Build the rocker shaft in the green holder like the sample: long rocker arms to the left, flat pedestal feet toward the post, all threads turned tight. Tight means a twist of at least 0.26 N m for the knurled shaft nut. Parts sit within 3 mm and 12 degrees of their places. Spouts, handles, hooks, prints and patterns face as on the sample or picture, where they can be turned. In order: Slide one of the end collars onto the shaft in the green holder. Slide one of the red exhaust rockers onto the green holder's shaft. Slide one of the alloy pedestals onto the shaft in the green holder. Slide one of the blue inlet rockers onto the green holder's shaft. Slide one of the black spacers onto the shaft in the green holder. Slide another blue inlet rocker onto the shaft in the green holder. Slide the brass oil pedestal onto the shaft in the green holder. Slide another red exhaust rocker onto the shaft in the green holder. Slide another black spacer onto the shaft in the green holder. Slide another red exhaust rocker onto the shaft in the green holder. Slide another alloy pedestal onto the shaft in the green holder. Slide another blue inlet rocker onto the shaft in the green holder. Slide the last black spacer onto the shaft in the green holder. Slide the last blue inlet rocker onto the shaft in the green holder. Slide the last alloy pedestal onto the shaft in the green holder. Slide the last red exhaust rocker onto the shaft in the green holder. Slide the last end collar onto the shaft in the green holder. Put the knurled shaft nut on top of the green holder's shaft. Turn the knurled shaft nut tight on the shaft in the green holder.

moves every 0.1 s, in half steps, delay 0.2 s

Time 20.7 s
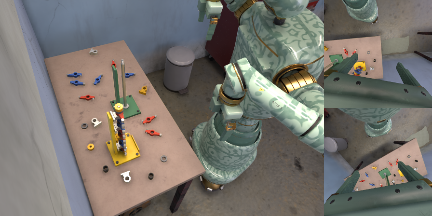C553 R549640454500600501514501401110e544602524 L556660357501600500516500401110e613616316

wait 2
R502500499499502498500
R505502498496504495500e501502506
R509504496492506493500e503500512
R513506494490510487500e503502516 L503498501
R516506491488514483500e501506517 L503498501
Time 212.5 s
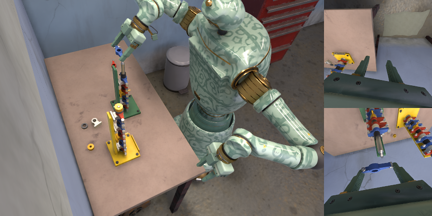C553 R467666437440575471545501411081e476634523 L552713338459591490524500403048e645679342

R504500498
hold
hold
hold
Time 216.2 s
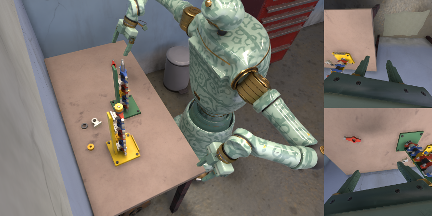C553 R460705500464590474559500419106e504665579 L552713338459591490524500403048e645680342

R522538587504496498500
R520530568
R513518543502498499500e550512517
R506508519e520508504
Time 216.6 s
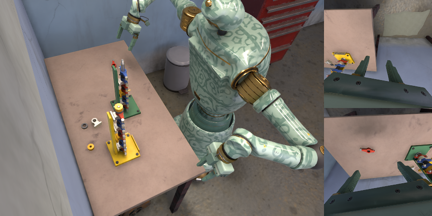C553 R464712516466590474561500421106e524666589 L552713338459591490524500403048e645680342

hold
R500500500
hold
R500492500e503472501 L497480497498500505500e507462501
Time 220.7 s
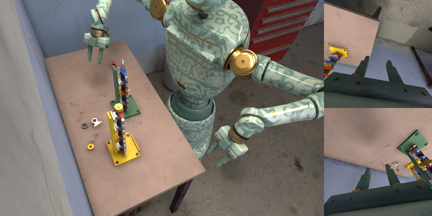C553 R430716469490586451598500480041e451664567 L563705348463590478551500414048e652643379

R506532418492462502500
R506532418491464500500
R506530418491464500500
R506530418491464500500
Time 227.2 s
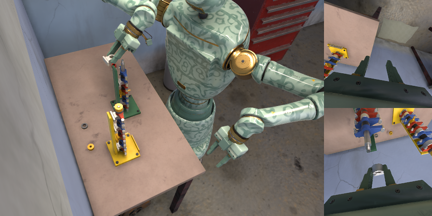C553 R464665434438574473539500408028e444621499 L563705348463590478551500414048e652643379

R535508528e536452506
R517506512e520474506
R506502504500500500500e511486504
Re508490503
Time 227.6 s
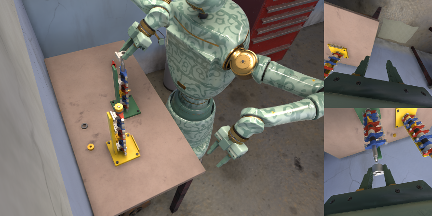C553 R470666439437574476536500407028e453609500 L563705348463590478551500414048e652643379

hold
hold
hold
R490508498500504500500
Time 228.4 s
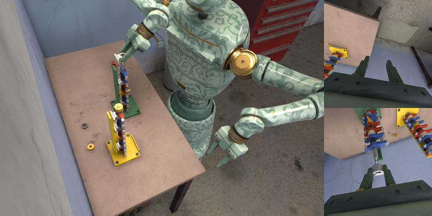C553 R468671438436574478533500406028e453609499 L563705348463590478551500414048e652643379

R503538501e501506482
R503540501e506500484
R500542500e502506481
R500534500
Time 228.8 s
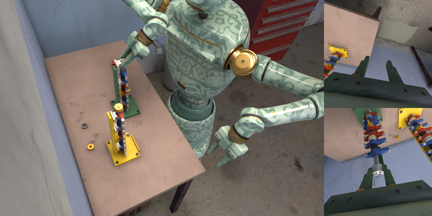C553 R468680438436574478533500406028e453611495 L563706348463590478551500414048e652643379

R500526500
R500516500499502498500
hold
R500502500500500500500
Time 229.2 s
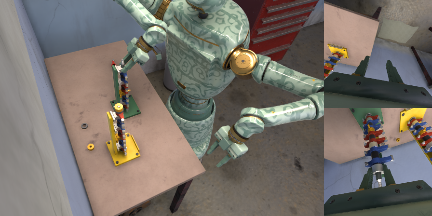C553 R468684438436574478533500405028e452613492 L563705348463590478551500414048e652643379

hold
R500502500500500500525
hold
hold
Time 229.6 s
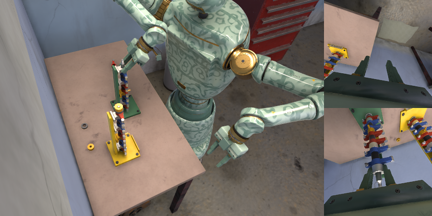C553 R468684438436574478532500405046e453612492 L563705348463590478551500414048e652643379

hold
R505494502
R519478509
R533464516500500496500
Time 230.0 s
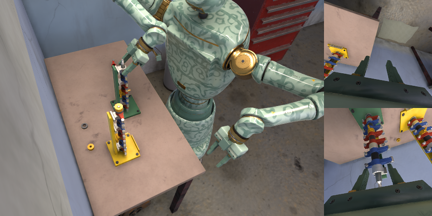C553 R469684438436574478532500405053e453612491 L563705348463590478551500414048e652643379

R531462525504500485500
R519470533510502474500
R501486537511504466500e462524561
R490498535512504464500
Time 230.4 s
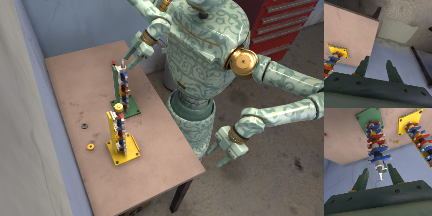C553 R474677443444581481532500405053e454608499 L563705348463590478551500414048e652643379

R484508536512502464500
R481512540512502464500
R476520548510504465500
R470528555511506466500
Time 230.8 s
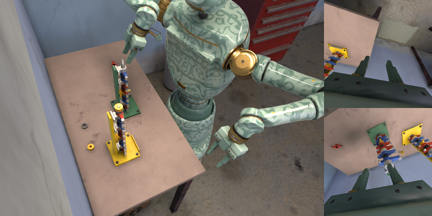C553 R471679452471595490529499404053e444617513 L563705348463590478551500414048e652643379

R464542565512506468500
R460554571508506470500
R459562574506504475500
R459566574505504482500
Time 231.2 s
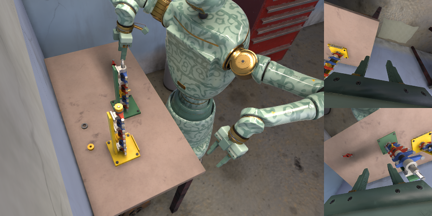C553 R463689466494600497525499403053e438632532 L563705348463590478551500414048e652643379

R463568572504504485500
R467572572505504487500
R471574572505502487500
R478576572504500489500
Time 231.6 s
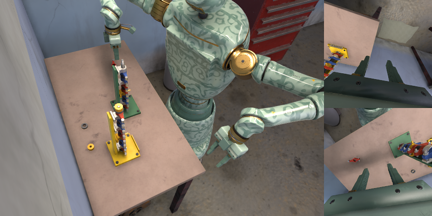C553 R455705482507600501523499403053e441648552 L563705348463590478551500414048e652643379

R484578571504500489500
R488580569504500489500
R488580569503498492500
R488580569503498492500
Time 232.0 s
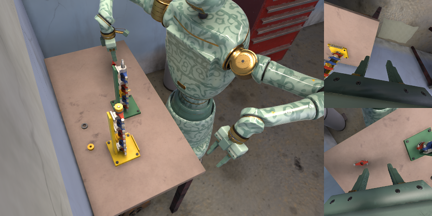C553 R452722498516599503523500403053e449658566 L563705348463590478551500414048e652643379

R483578569503498492500
R480574566503500492500
R479560556501500493500
R481540540500500496500
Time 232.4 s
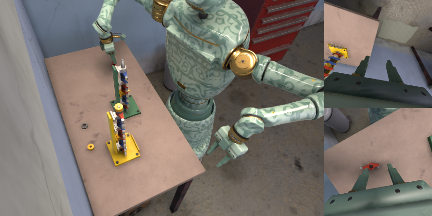C553 R449737511521598505524500403053e457661574 L563705348463590478551500414048e652643379

R488520521
R497506508502500499500
hold
hold
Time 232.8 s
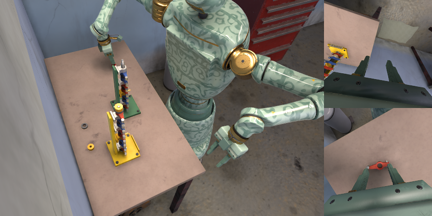C553 R446743517524597506524500403053e458661575 L563705348463590478551500414048e652643379

hold
R500500500500500500540
R500500500500500500540
R500500500500500500540
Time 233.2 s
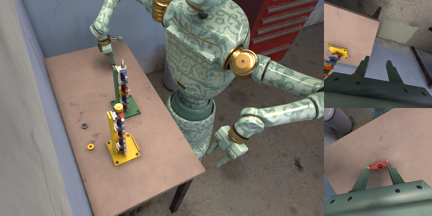C553 R446743516524597506524500403083e458661575 L563705348463590478551500414048e652643379

hold
hold
hold
R501512502
R504536505
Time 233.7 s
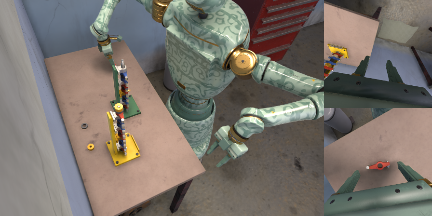C553 R446743516524597506524500403108e458661575 L563705348463590478551500414048e652643379

R505552506499500503500
R504552505
R503538501
R502518499
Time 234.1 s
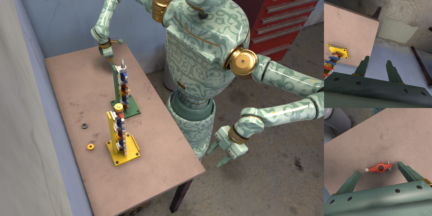C553 R447751517523597506524500403108e456662573 L563705348463590478551500414048e652643379

R500506500
hold
hold
hold
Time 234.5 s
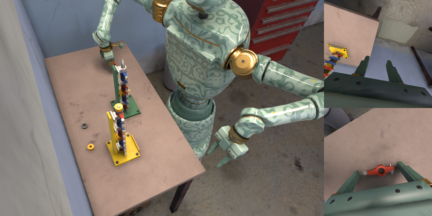C553 R447754517523597507524501403108e455662572 L563705348463590478551500414048e652643379

R500504500497500499460
R500504500497500499460
R500504500497500499460
R501506497497500499460
R501506497497500499490
R501504497497500499490
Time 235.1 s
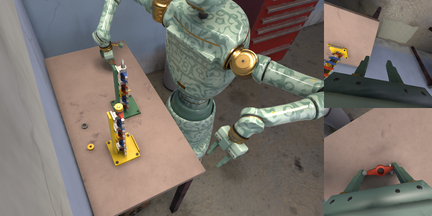C553 R447754518523597507524501403081e455662572 L563705348463590478551500414048e652643379

R501490497497500499490
R501462497
R503434497500492500500
R507418490500480500500
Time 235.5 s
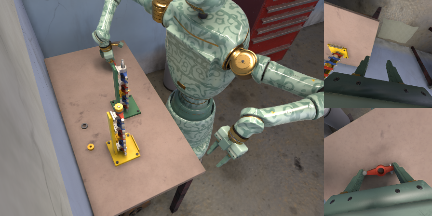C553 R447749517523597506525500403081e456662573 L563705348463590478551500414048e652643379

R508426483500470500500
R508448479500466500500
R507464477500462500500
R509468476500462500500
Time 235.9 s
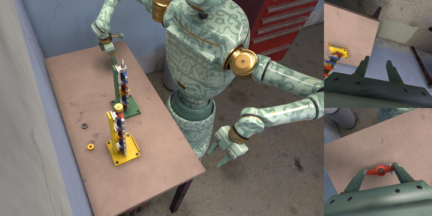C553 R448736514521597509542499409081e457661575 L563705348463590478551500414048e652643379

R509468476500462500500
R510468478501462502500
R509468476501462502500
R511468475500462500500
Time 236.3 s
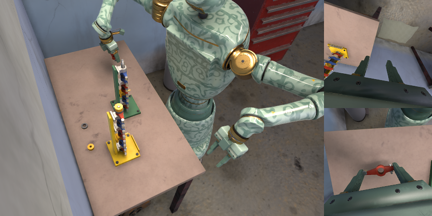C553 R450729508517597516569500428081e453660570 L563705348463590478551500414048e652643379

R509468476500462500500
R509468476500462500500
R509468476500462500500
R509468476500462500500
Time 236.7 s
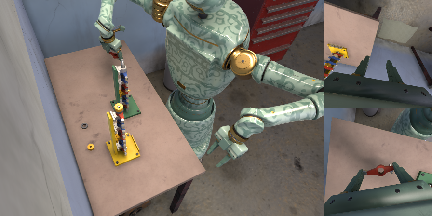C553 R452722503511597520587500450081e448659564 L563705348463590478551500414048e652643379

R510468478500462500500e480484472
R510468478500462500500e481480469
R510468478500462500500
R509468476500462500500
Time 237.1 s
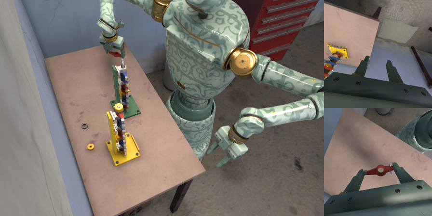C553 R454715498505597522597500477081e444656558 L563705348463590478551500414048e652643379

R509468476500462500500
R509468476500462500500
R509468476500462500500
R510468478500462500500
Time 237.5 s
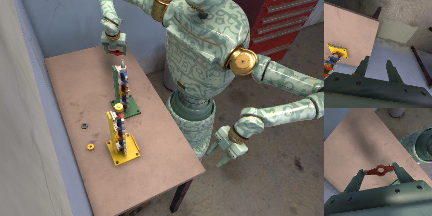C553 R455709493500597523600500503081e441653551 L563705348463590478551500414048e652643379

R510468478501462502500
R509468476501462502500
R509468476500462500500
R509468476500464500500
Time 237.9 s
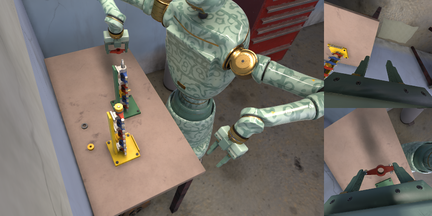C553 R457702487492597522594500535081e438649544 L563705348463590478551500414048e652643379

R510468478498462501500
R510468478498462501500
R510468478500462500500
R509468476500462500500
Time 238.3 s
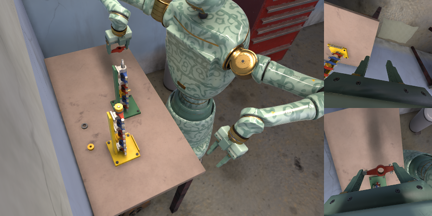C553 R459695482486597518580501560081e437645539 L563705348463590478551500414048e652643379

R509468476500462500500
R509468476500462500500
R509468476500462500500
R510468478500464500500e502474486
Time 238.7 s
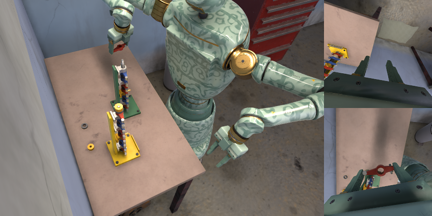C553 R461688477482597513560500580081e436641533 L563705348463590478551500414048e652643379

R508468479498464501500e506474484
R509468476498462501500e503480483
R509468476500462500500e504476485
R510468478501462502500e503480483
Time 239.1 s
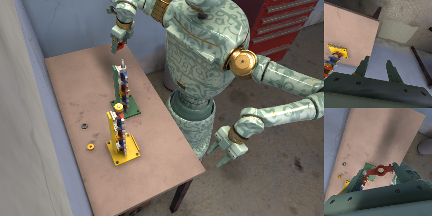C553 R463681472479597507535501594081e437636529 L563705348463590478551500414048e652643379

R510468478499462503500e501488484
R509468476500462500500e504482489
R507468477500462500500e507478490
R510468478500462500500
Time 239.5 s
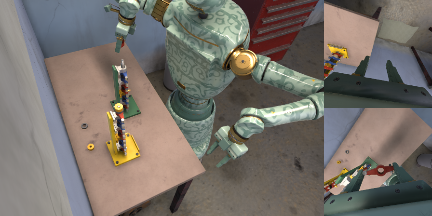C553 R464675466477597501507500600081e438632526 L563705348463590478551500414048e652643379

R510468478498462501500
R507468477498462501500e503492488
R509468472500462500500e506484484
R515470465500462500500
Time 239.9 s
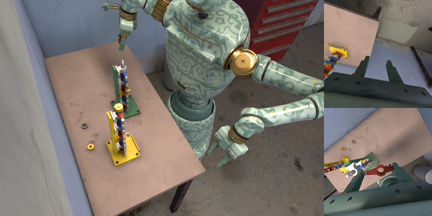C553 R466669462478597495482501598081e438630523 L563705348463590478551500414048e652643379

R522478446498466501500
R528490421498474501500
R531500413500482500500
R526508427
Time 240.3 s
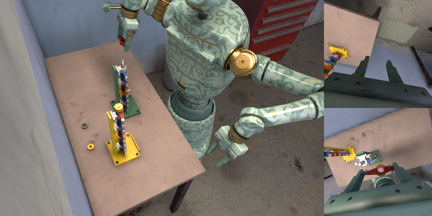C553 R470664450479597489458501591081e439627512 L563705348463590478551500414048e652643379

R517508455
R507502481
R503500497498500501500
hold
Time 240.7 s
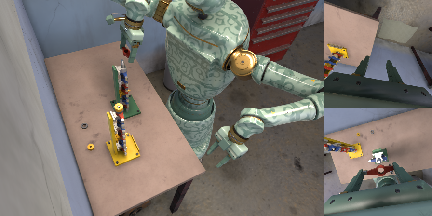C553 R474666439480597489454501589081e441628500 L563705348463590478551500414048e652643379

hold
R500498500
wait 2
R490502498
R481506491
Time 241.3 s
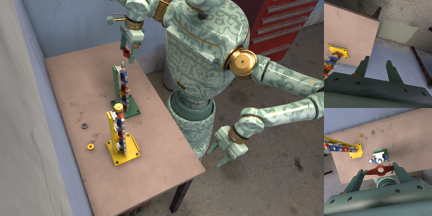C553 R474666439480597489454501589081e441628500 L563705348463590478551500414048e652643379

R478512490502500499500
R483516492
R492516497
R500512500
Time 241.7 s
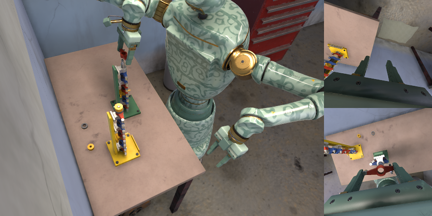C553 R470668437480597489454500589081e440631500 L563705348463590478551500414048e652643379

R503518501
R502530499
R500536500
R501536502
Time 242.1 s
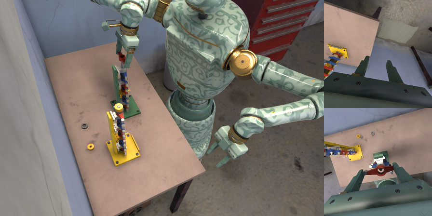C553 R470672437480597489454500589081e439634499 L563705348463590478551500414048e652643379

R501532502e493532494
R500528500
R500516500
hold
